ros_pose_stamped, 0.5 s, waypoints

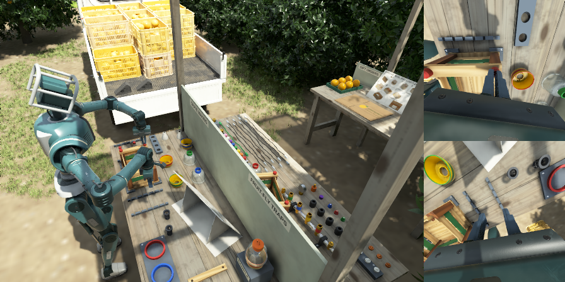R 381 -331 216, 0 -1 -100, -28 -96 1, 38. L 446 111 168, 0 0 -100, 96 -27 0, 5. Base. Camera 243 -1412 1297, 34 72 -61, 90 -43 0
right_pose: {position: {x: 0.3815, y: -0.3305, z: 0.2157}, orientation: {x: 0.990, y: -0.141, z: -0.001, w: 0.003}}
right_gripper: {position: 0.0377}
left_pose: {position: {x: 0.4461, y: 0.1106, z: 0.1682}, orientation: {x: -0.797, y: -0.604, z: 0.001, w: 0.002}}
left_gripper: {position: 0.0053}
base: {forward: 0.0000, left: 0.0000, turn_left: 0.000}

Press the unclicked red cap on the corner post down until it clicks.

right_pose: {position: {x: 0.3819, y: -0.3305, z: 0.2154}, orientation: {x: 0.990, y: -0.141, z: -0.002, w: 0.003}}
left_pose: {position: {x: 0.4462, y: 0.1107, z: 0.1501}, orientation: {x: -0.797, y: -0.604, z: 0.002, w: 0.003}}
left_gripper: {position: 0.0077}
